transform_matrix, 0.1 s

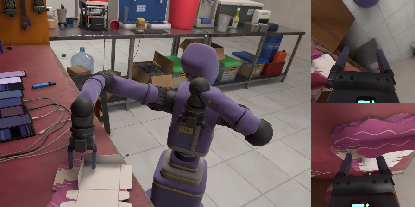R 466 -303 838, 31 15 -94, -34 94 4, 59. L 277 -7 915, 0 0 -100, 0 100 0, 68. Camera 993 -4 1400, -86 -16 -48, -25 96 12
right matrix: -0.889 -0.337 0.310 0.466 -0.302 0.941 0.154 -0.303 -0.343 0.043 -0.938 0.838; gripper: 0.059
left matrix: -1.000 -0.001 -0.003 0.277 -0.001 1.000 0.003 -0.007 0.003 0.003 -1.000 0.915; gripper: 0.068

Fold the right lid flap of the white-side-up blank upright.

right matrix: -0.889 -0.337 0.309 0.466 -0.303 0.940 0.155 -0.303 -0.343 0.044 -0.938 0.838; gripper: 0.068
